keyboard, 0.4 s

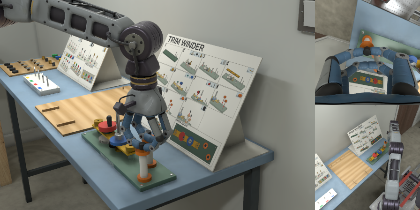R -41 427 864, 0 100 1, -78 0 63, 8, tips 17 -13 130, 18 12 130, -18 6 128, -18 -5 128. Base. Camera 1335, -2 35 94, 100 4 0

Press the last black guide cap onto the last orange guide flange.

> r1 x1 thumb -1 -18 12 index -3 24 17 middle 0 20 14 ring 0 -20 14
